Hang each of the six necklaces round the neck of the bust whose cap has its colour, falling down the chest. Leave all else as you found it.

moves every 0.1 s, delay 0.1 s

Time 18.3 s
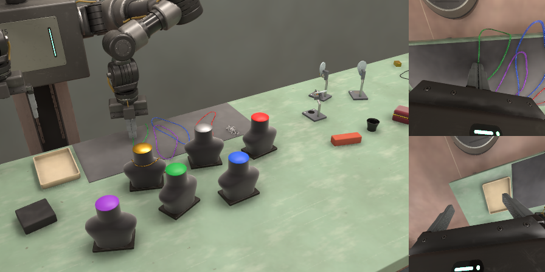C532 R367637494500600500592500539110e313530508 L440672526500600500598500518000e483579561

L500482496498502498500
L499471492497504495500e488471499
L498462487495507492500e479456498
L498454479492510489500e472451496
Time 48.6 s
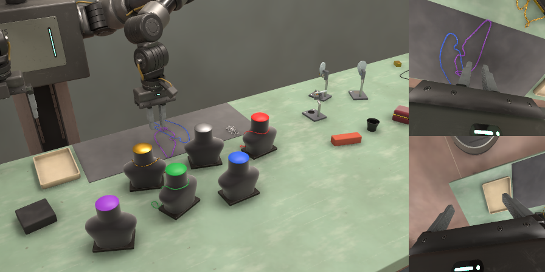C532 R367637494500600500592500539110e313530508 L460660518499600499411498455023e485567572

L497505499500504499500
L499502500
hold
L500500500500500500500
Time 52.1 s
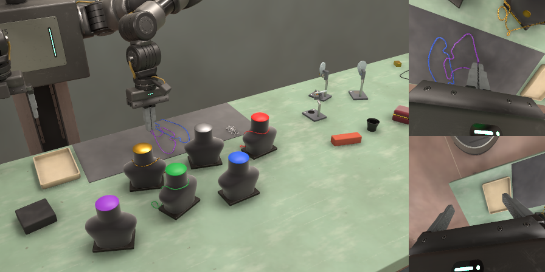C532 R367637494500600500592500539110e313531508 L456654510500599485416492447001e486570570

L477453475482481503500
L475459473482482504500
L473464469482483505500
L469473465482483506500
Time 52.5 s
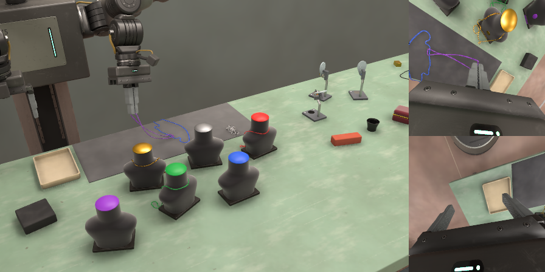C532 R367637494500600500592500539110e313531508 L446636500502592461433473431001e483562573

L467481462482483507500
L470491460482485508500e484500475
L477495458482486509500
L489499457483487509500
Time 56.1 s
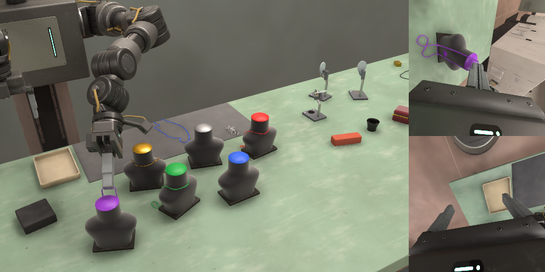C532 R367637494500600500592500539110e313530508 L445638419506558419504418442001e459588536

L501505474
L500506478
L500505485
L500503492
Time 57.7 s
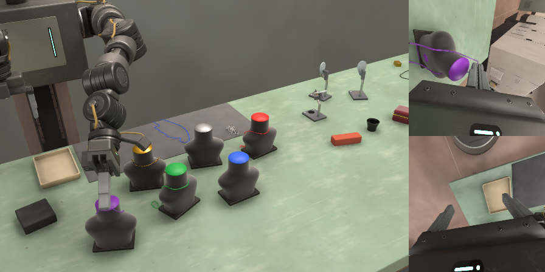C532 R367637494500600500592500539110e313531508 L445641408506558419505418443001e443595527

L521507503501489514500
L530510507503483521500
L529512517506478527500
L522513527510476529500
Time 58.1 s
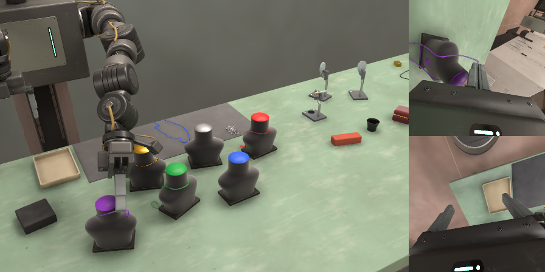C532 R367637494500600500592500539110e313531508 L455644410507562422533425443001e442598526

L511509532513475528500
L499506533515475525500e477488491
L487501527515478520500
L482497521514481516500
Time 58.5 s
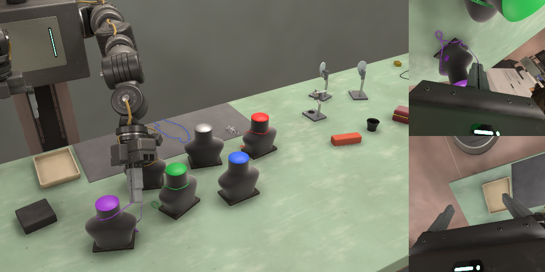C532 R367637494500600500592500539110e313531508 L458648422505578437575455451001e438596525

L483496516512484512500
L489498512509489508500
L493499507505494505510
L497500503503497502508
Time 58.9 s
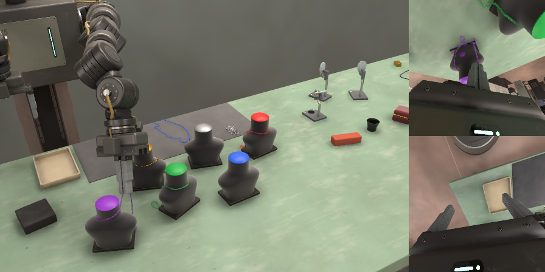C532 R367637494500600500592500539110e313531508 L452647427504587450589474462001e429592523

L499500501501499501500
hold
hold
hold
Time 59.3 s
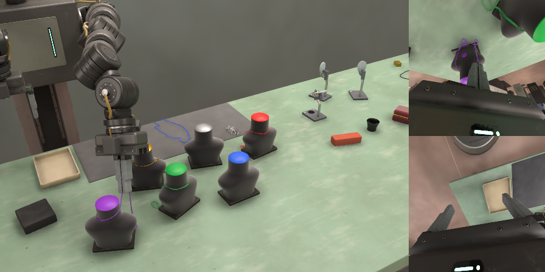C532 R367637494500600500592500539110e313531508 L452647428503588452590476463001e429592523

hold
hold
hold
hold
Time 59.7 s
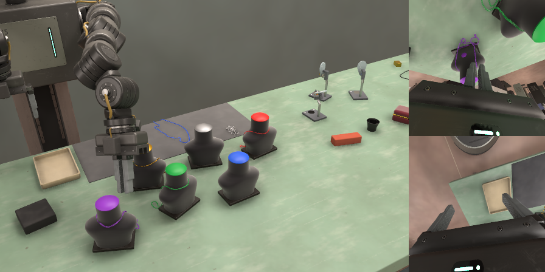C532 R367637494500600500592500539110e313531508 L452647428503588452590476463008e429592523

hold
hold
hold
hold
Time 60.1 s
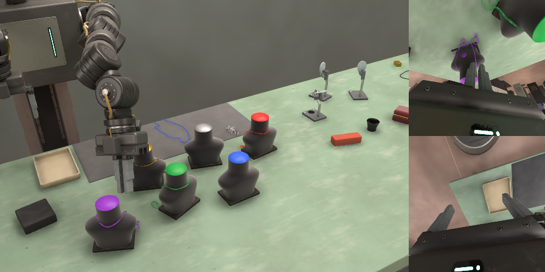C532 R367637494500600500592500539110e313531508 L452647428503588452590476463008e429592523

hold
hold
hold
hold
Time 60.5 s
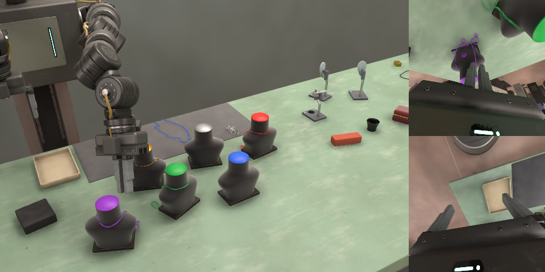C532 R367637494500600500592500539110e313531508 L452647428503588452590476463008e429592523

hold
hold
L499498500
L500495501e504493502
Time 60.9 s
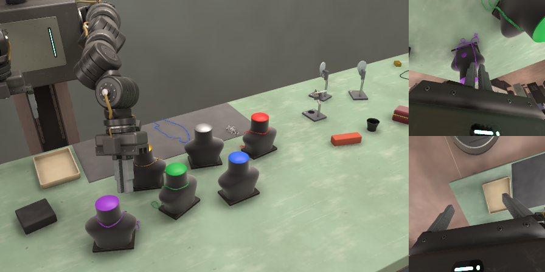C532 R367637494500600500592500539110e313531508 L452647428503588452590476463008e429592523

L501486504501499500500e509483504
L503479510501498501504
L507478524503494502500
L511480538505491504508
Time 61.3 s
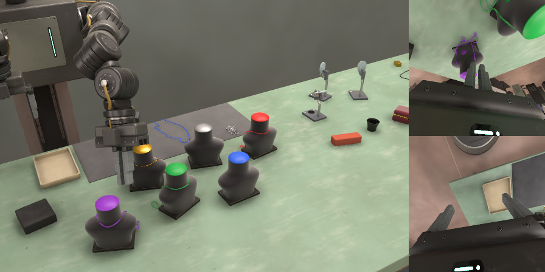C532 R367637494500600500592500539110e313531508 L453641430504588453591477465008e432586525

L515485552506489505500
L518490562507487506504
L520494566507486507500e559482545
L519497567508485507503e548479547
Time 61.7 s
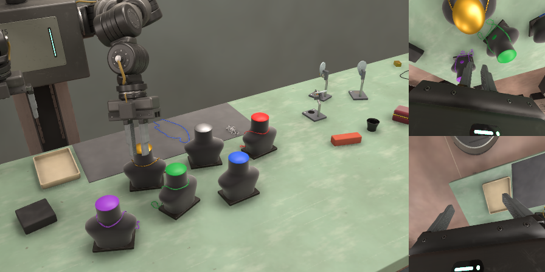C532 R367637494500600500592500539110e313531508 L460635451505592461597485479020e455575537

L518502566508485507500e539478546
L517507564508486507500e533483543
L517515561509488506500e529493539
L517521559509489505500e525496535
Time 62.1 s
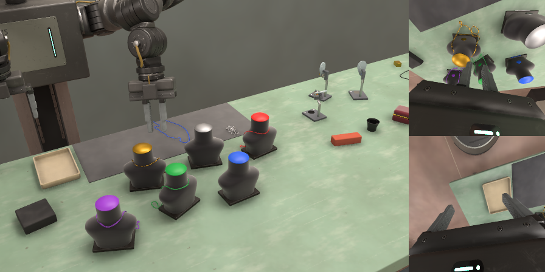C532 R367637494500600500592500539110e313531508 L468636476504595471600495497023e473567555

L516526557510490504500e522501531
L515528555510491503500e521507528
L514529552510492502500e520512525
L515531552510492503500e519514524
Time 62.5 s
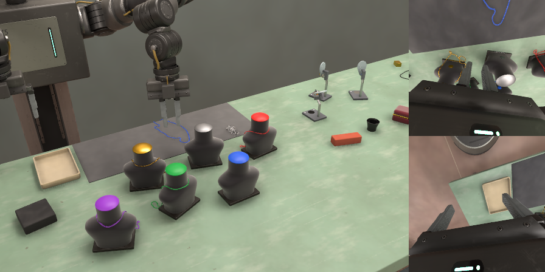C532 R367637494500600500592500539110e313531508 L475646499503599483599498510023e483567568

L515530550509492503500
L514528548508492503500
L511523541507494502500
L508517531506495502500
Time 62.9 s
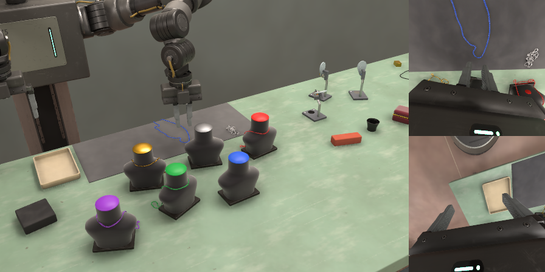C532 R367637494500600500592500539110e313531508 L481658518501600495598500521023e491574579

L505510519504497501500
L502506509
hold
L500500501
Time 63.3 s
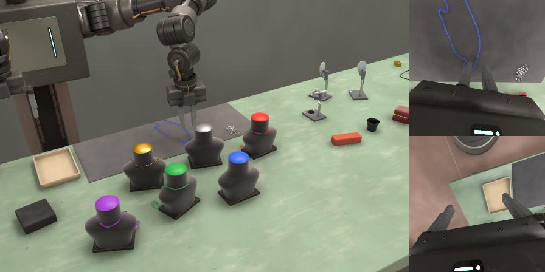C532 R367637494500600500592500539110e313531508 L484662525500600500597500525023e494577583

hold
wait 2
L499502501
L499505502
L498511506
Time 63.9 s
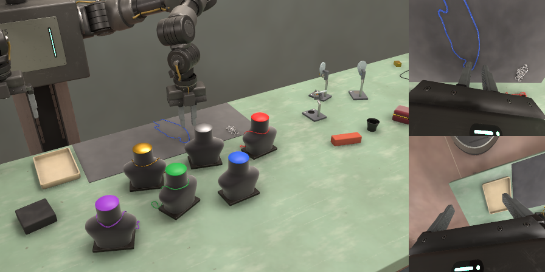C532 R367637494500600500592500539110e313531508 L484663526500600500597500525023e494577583

L496517509
L497519509
L498518506
L499513503e501504500
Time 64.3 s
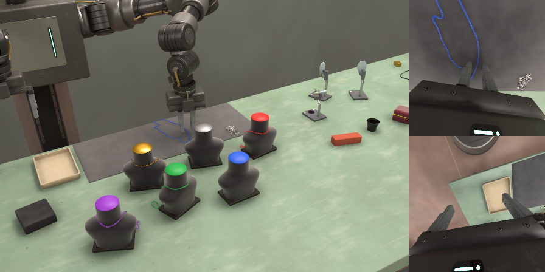C532 R367637494500600500592500539110e313531508 L483669529500600500597500525023e496581585

L499507501
hold
hold
L500501500500500500477
hold
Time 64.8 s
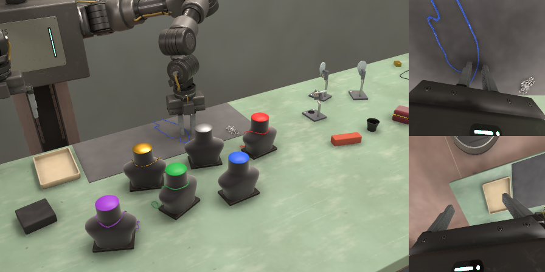C532 R367637494500600500592500539110e313531508 L482672529500600500597500525023e496582585

hold
hold
hold
hold
